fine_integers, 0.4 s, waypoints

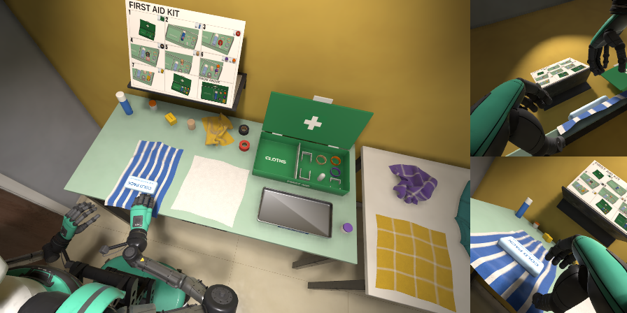R 391 -76 71, 54 19 -82, 78 26 57, 57, tips 15 11 124, 21 83 125, 4 83 125, -13 83 122, -26 82 111. L 331 131 12, 85 -46 -25, -22 12 -97, 57, tips 15 -11 125, 21 -82 126, 4 -83 125, -13 -83 122, -28 -86 109. Base. Camera 195 -456 1019, 48 7 -87, 23 -97 5
39109,-7636,7108,15795,22008,6983,5698,1522,1084,12444,2085,8303,12541,405,8262,12509,-1252,8325,12201,-2629,8172,11108,33087,13085,1209,-10662,17932,-13796,5730,1528,-1055,12459,2102,-8234,12551,373,-8337,12504,-1269,-8340,12150,-2751,-8566,10935,0,0,0

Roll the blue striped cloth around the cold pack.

34489,-11117,3974,12328,19636,11636,5696,1534,1064,12444,2082,8341,12540,404,8253,12486,-1255,8311,12200,-2700,8512,10906,33095,13092,1203,-10669,17931,-13791,5760,1514,-1002,12480,2099,-8249,12552,376,-8339,12501,-1266,-8355,12152,-2751,-8564,10937,4,0,0
